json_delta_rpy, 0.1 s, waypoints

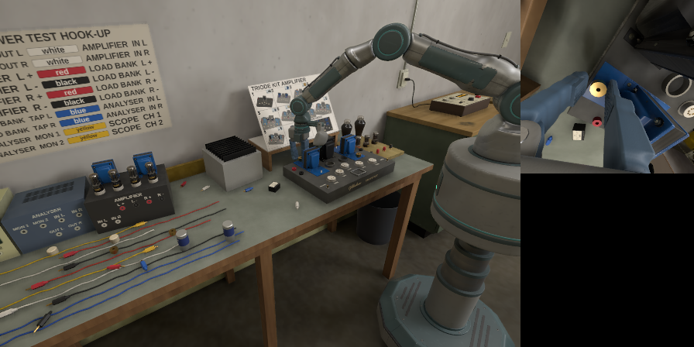R 678 163 55, -6 0 -100, -100 -4 6, 32. Base. Camera 82 1067 589, 61 -63 -49, -74 -67 -7

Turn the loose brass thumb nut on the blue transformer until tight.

{"arm": {"position": {"x": 5.8, "y": -10.4, "z": 0.3}, "rotation": {"roll": -0.3, "pitch": 0.3, "yaw": 49.8}}, "base": {"forward": -0.2, "left": -0.6, "turn_left": 0.0}}
